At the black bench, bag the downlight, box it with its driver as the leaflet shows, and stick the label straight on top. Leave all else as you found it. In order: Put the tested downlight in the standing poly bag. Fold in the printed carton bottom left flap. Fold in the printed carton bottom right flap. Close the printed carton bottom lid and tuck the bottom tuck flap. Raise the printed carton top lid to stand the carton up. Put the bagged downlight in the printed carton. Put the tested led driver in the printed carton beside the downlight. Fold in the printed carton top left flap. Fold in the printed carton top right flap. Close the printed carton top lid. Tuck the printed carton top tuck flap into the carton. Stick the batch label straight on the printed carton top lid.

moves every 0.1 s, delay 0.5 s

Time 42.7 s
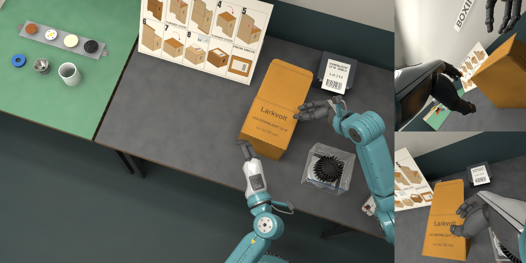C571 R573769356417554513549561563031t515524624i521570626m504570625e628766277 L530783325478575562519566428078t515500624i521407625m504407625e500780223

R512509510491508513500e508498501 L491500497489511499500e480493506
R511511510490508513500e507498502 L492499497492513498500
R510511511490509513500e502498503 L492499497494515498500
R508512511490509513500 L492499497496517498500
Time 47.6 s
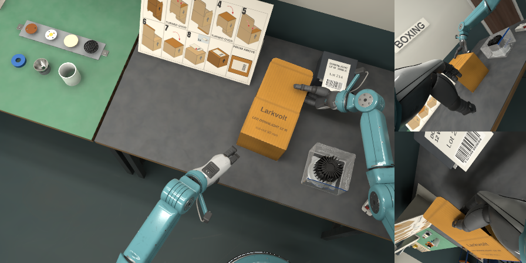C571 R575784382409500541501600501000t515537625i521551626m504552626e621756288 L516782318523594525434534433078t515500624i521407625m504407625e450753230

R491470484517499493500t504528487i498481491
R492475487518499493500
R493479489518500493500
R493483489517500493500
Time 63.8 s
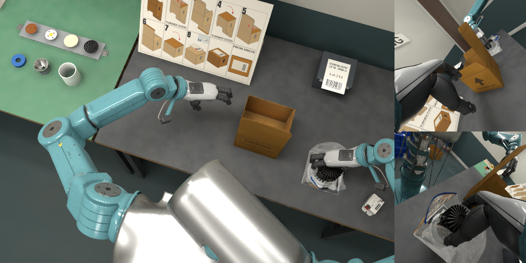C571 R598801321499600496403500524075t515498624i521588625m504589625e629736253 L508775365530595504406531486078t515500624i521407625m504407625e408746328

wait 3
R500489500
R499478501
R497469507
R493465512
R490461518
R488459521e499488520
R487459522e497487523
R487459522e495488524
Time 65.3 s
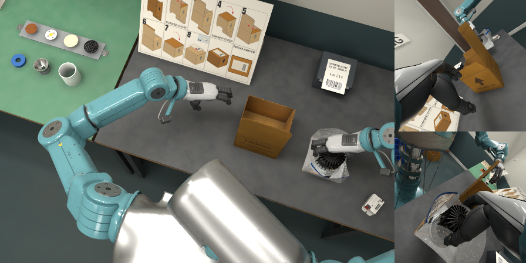C571 R593779329500600497403500523075t515498624i521588626m504588625e630729261 L508775365530595504406531486078t515500624i521407625m504407625e408746328

R469480523
R465487520
R461493516
R459496513
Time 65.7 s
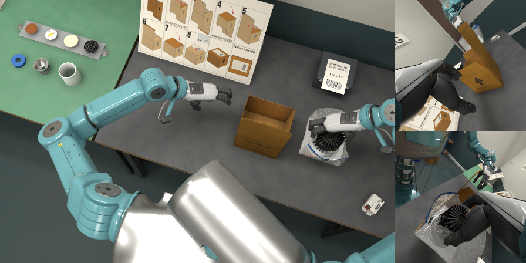C571 R587762339499600496403500523075t515498624i521588626m504588625e626724272 L508775365530595504406531486078t515500624i521407625m504407625e408746328

R458498511
R459498511e482497519
R465499510
R472499508501500500500
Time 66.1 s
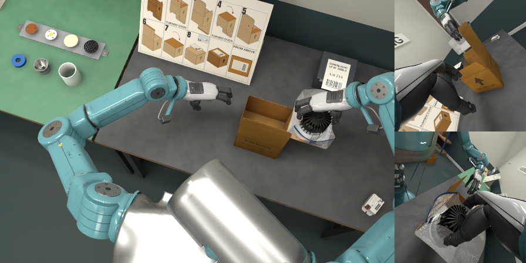C571 R574754348499600496403500523075t515498624i521588626m504588625e619722284 L508775365530595505406531486078t515500624i521407625m504407625e408746328

R479500505
R485498504
R491499503
R496499501
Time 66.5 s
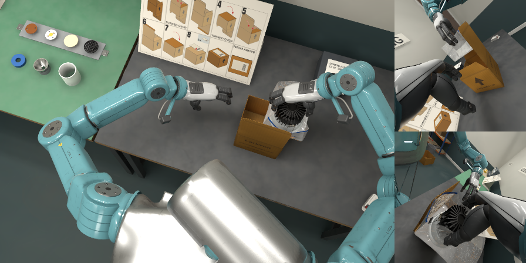C571 R556754353499600496403500523075t515498624i521588626m504588625e611722292 L508775365530595505406531486078t515500624i521407625m504407625e408746328

R498499500
hold
hold
hold
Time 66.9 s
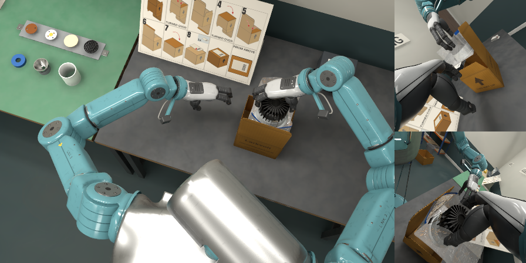C571 R548754355499600497403500523075t515498624i521588626m504588625e607722295 L508775365530595504406531486078t515500624i521407625m504407625e408746328

R502511500
R504522500
R503528500500501500500
R501528500
R500529499
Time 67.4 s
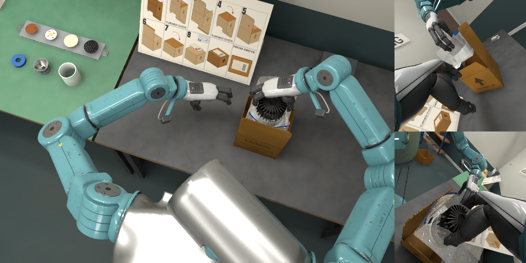C571 R547754356499600497403500523075t515498624i521588626m504588625e607722296 L508775365530595504406531486078t515500624i521407625m504407625e408746328

R500530499
R501534500e498512497
R500538500
R500541500
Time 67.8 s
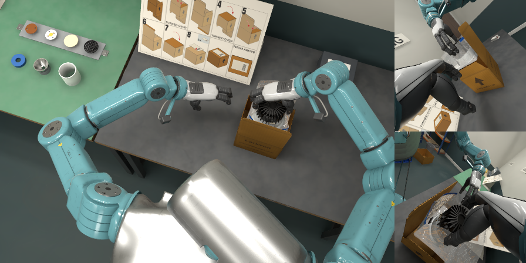C571 R548763356499600497403500523075t515498624i521588626m504588625e607727294 L508775365530595504406531486078t515500624i521407625m504407625e408746328

R499540500
R500538500
R500533500
R500524500
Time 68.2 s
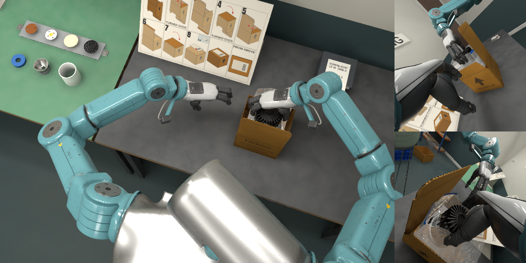C571 R548777356499600497403500523075t515498624i521588626m504588625e606734292 L508775365530595504406531486078t515500624i521407625m504407625e408746328

R500514500
R500506500
R500503500
hold
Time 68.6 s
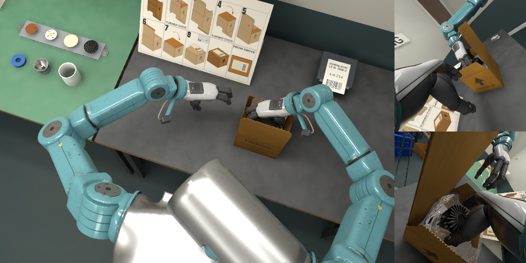C571 R548794356499600496403500523075t515498624i521588626m504588625e603741291 L508775365530595504406531486078t515500624i521407625m504407625e408746328

hold
hold
R501500500t500520501i500487500m500493500
R502500499t500510502i500497501m500500501
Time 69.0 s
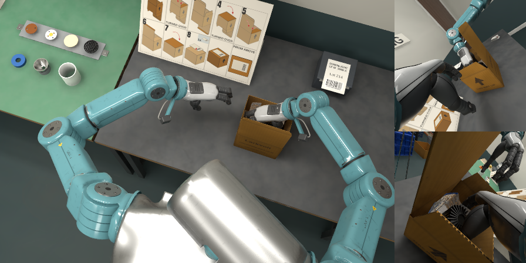C571 R548799356499600497403500523075t515498624i521588626m504588625e601743290 L508775365530595505406531486078t515500624i521407625m504407625e408746328

R502500499t500500501i500507501m500508501
R502500499t500496500i500509500m500511500
Rt500494499i500511499m500510499
R501497500i500507499m500506499
R500480500i500503499m500502499
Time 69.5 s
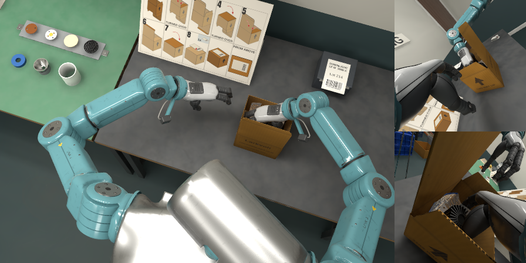C571 R549800356499600497403500524076t515498625i521589626m504589626e602743290 L508775365530595504406531486078t515500624i521407625m504407625e408746328

R500462501i500499500e510482504
R500453500m500499500e511477505
R501453499
R502454498t500501500
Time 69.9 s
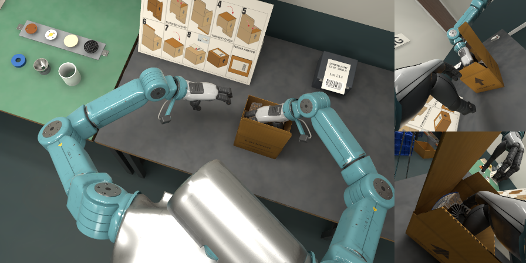C571 R549799355499600497403500523091t515494624i521601625m504600625e602743290 L508775365530595504406531486078t515500624i521407625m504407625e408746328

R508459496500501500500
R521471488502503499500
R534485479503505498500
R542493474504506498500
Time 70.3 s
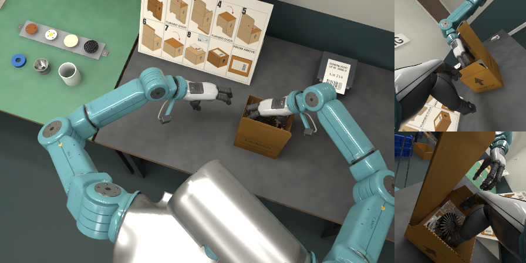C571 R549781355499600497403500524092t515493624i521600625m504600625e606735291 L508775365530595505406531486078t515500624i521407625m504407625e408746328

R544495473504507498500e533493459
R543497473504507497500e530491457
R543501473504507497500
R542506472504507498500
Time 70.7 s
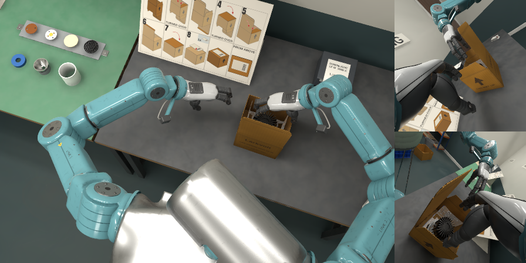C571 R558769350501600500404501528090t515494624i521600625m504600625e615730285 L508775365531595504406531486078t515500624i521407625m504407625e408746328

R541510472504507498500
R539515471504507498500
R538519471504507497500
R538521471504506497500
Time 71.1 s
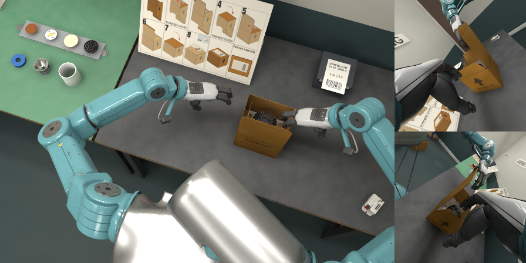C571 R574767341504600506407502536090t515494624i521600625m504600625e625727271 L508775365531595504406531486078t515500624i521407625m504407625e408746328

R537522471504506497500
R537522471504507498500
R537522471504507498500
R538522470505507497500
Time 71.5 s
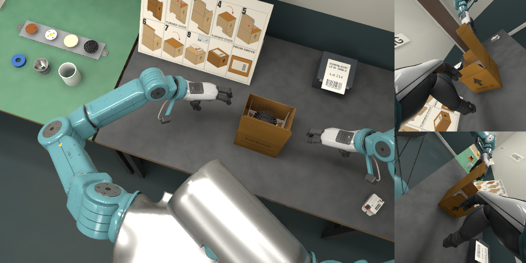C571 R593773327509599512412502547090t515494624i521600625m504600625e634724245 L508775365531595504406531486078t515500624i521407625m504407625e408746328

R537522470505507497500
R537522470504507497500
R537522472504507498500
R532519476504506498500
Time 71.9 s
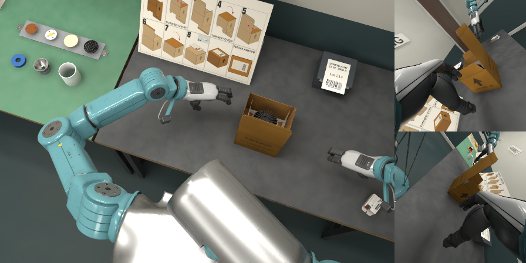C571 R609783315514598517417502556090t515494624i521600625m504600625e636717228 L508775365531595504406531486078t515500624i521407625m504407625e408746328

R526515480503505498500
R519511485502503498500
R514508489502502498500
R508505493
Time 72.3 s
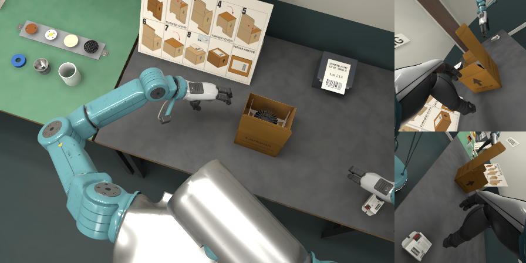C571 R625792303519596522423501564090t515494624i521600625m504600625e634709218 L508775365530595504406531486078t515500624i521407625m504407625e408746328

R504503497500501500500
hold
hold
hold
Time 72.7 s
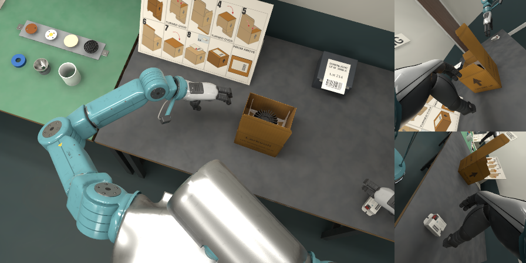C571 R634797296523594525427500568090t515494624i521600625m504600625e634706215 L508775365530595504406531486078t515500624i521407625m504407625e408746328

hold
hold
hold
hold
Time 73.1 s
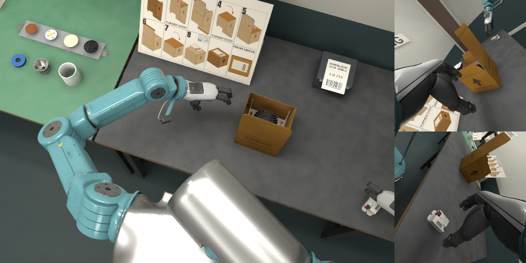C571 R635798295523594525427500569090t515494624i521600625m504600625e634706215 L508775365530595504406531486078t515500624i521407625m504407625e408746328

hold
hold
hold
hold
hold
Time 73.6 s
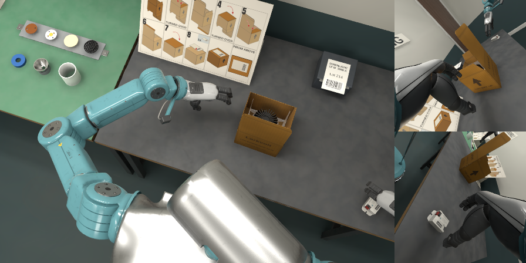C571 R635798295523594525427500569090t515494624i521600625m504600625e634706215 L508775365530595504406531486078t515500624i521407625m504407625e408746328

hold
hold
hold
R499513499t500505500i500496500m500495500
R498526499t500511500i500490500m500490500
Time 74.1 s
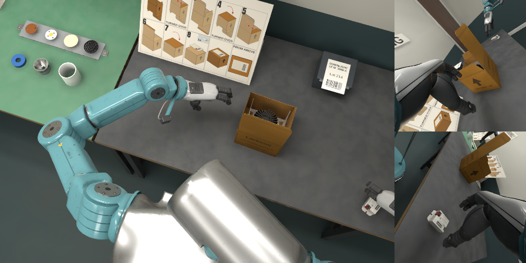C571 R635798295523594525427500569090t515494624i521600625m504600625e634706215 L508775365530595504406531486078t515500624i521407625m504407625e408746328

R498531500t500513500i500489500m500488500
R500529500t500512500i500489500m500488500
R500524500t500512500i500489500m500488500
R500518499t500512500i500489500m500488500
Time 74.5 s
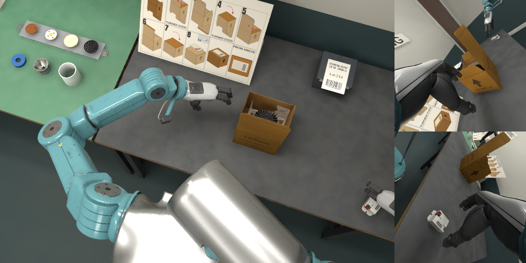C571 R635799295523594525427500569089t515495624i521599626m504599625e634707216 L508775365530595505406531486078t515500624i521407625m504407625e408746328

R500509500t500511500i500489500m500488500
R500503500t500510500i500488500m500488500
Rt500509500i500494500m500495500
Rt500498500i500494500
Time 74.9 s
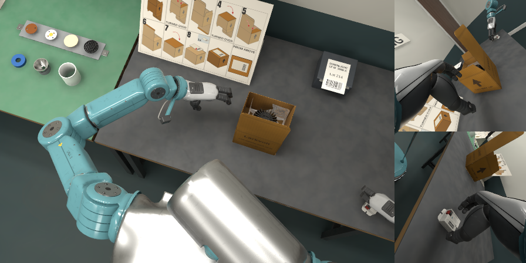C571 R634812295523594525427500569060t516510624i521585626m504584625e634715219 L508775365530595504406531486078t515500624i521407625m504407625e408746328

Rt500504499i500496499m500498499
Rt501515496i500489497m500494498
Rt502528492i499484495m500491497
Rt502529491i499482495m500490497
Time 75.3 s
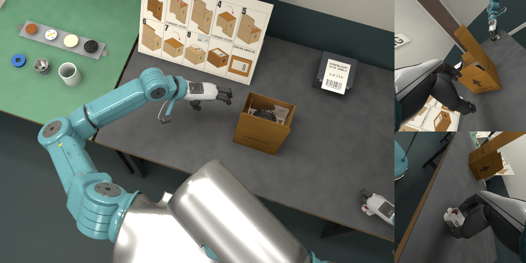C571 R634814295523594525427500569037t515520625i521572626m504572626e634717220 L508775365530595504406531486078t515500624i521407625m504407625e408746328

Rt502529491i499481495m500489497
hold
Rt502527492
Rt502525493i499483495m500490497
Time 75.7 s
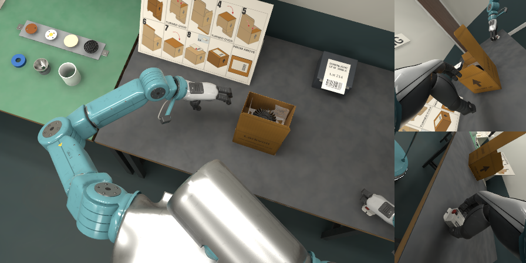C571 R635814295523594525427500569035t515521624i521571625m504571625e634717220 L508775365530595504406531486078t515500624i521407625m504407625e408746328

Rt502523494i500484496m500491498
Rt502521495i500486497m500492498
Rt502520495
Rt501518496i499487497m501493498
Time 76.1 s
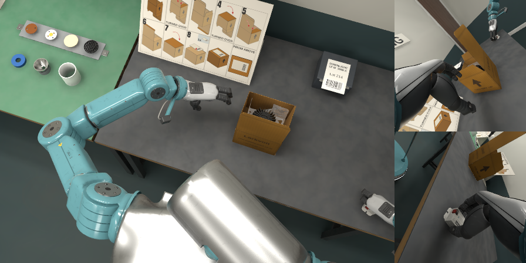C571 R635814295523594525427500569034t515522624i521570625m504571625e634717220 L508775365530595504406531486078t515500624i521407625m504407625e408746328

Rt501517496i499488497
hold
Rt501518496
Rt501519496m500493498
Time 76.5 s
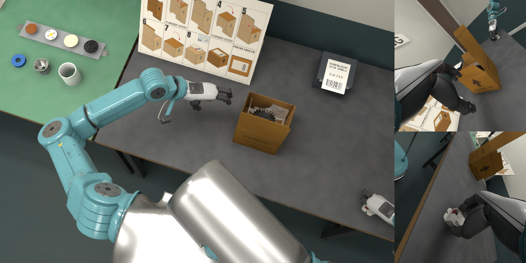C571 R635814295523594525427500569034t515521624i521570626m504571625e634717220 L508775365530595504406531486078t515500624i521407625m504407625e408746328

hold
hold
hold
hold
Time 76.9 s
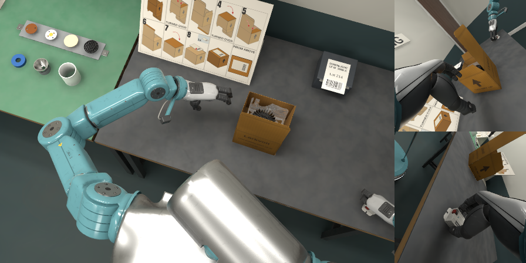C571 R635814295523594525427500569035t515521624i521570626m505571625e634717220 L508775365530595504406531486078t515500624i521407625m504407625e408746328

hold
hold
hold
hold
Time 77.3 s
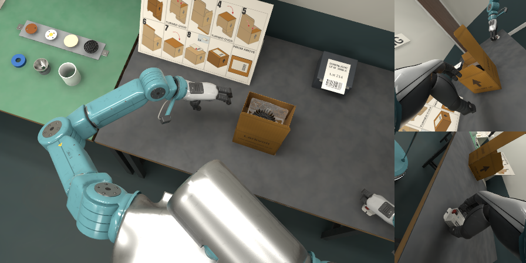C571 R635814295523594525427500569035t515521624i521570626m504571625e634717220 L508775365530595504406531486078t515500624i521407625m504407625e408746328

hold
hold
hold
hold
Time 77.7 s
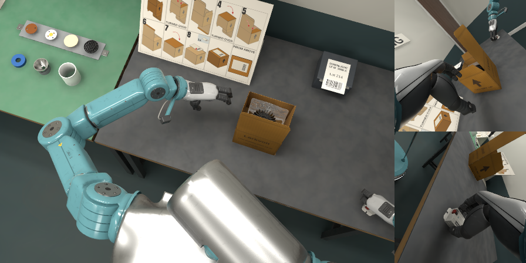C571 R635814295523594525427500569035t515521624i521570626m504571625e634717220 L508775365530595504406531486078t515500624i521407625m504407625e408746328

hold
hold
hold
hold
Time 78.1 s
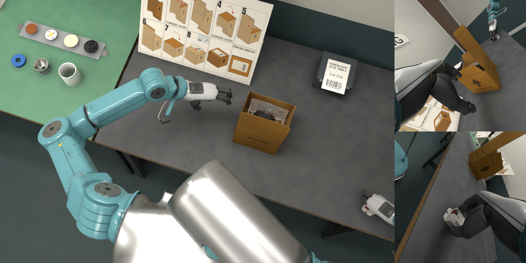C571 R635814295523594525427500569035t515521624i521570626m504571625e634717220 L508775365530595504406531486078t515500624i521407625m504407625e408746328

R500488500
R497476502
R487469511500496500500
R476467521500493500500
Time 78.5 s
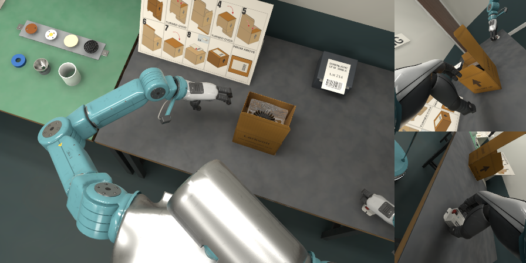C571 R635814295523594525427500569035t515521624i521570626m504571625e634717220 L508775365530595504406531486078t515500624i521407625m504407625e408746328

R471465527500491500500
R469465529500490500500
R467466529500490500500
R467467530500490500500
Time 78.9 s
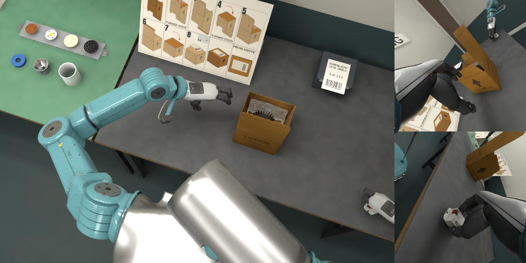C571 R632806297523594525426500567035t515521624i521570626m504571625e634712218 L508775365530595505406531486078t515500624i521407625m504407625e408746328

R466469530500490501500
R464472530500490501500e503511526
R461475530500491500500
R460477531501491500500
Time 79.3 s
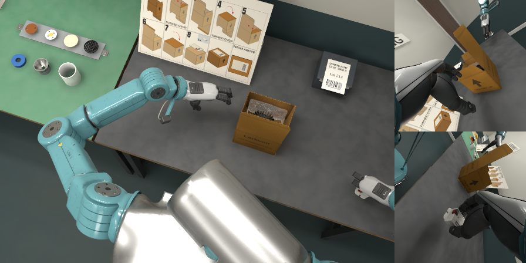C571 R619791309519594528417500556035t515521624i521570626m504571625e635713221 L508775365530595505406531486078t515500624i521407625m504407625e408746328

R459480531501490501500
R459481531500490501500
R458481531500490500500
R458481531500490500500
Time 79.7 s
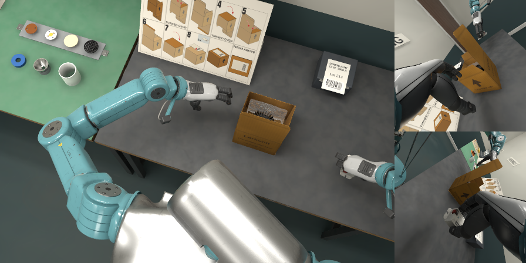C571 R604779322515594530410500544035t515521624i521570626m504571625e636718232 L508775365530595504406531486078t515500624i521407625m504407625e408746328

R458481531501490500500e486503549
R459481531501490500500
R459481530500490500500
R458485529500491500500
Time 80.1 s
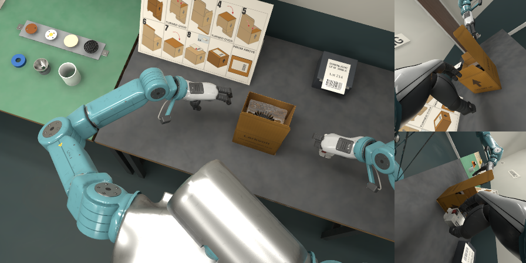C571 R586771335510594532405500530035t515521624i521570626m504571625e634724250 L508775365530595505406531486078t515500624i521407625m504407625e408746328

R459497526500491500500
R462511521501491500500
R469526515501492500500
R476536510501493500500
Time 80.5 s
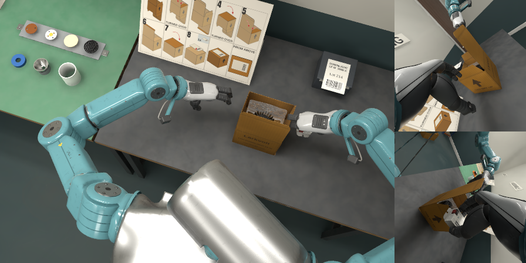C571 R568763348505594534401500516035t515521624i521570626m504571625e627725271 L508775365530595505406531486078t515500624i521407625m504407625e408746328

R486540504
R495541501e493516499
R500538500
R501534500
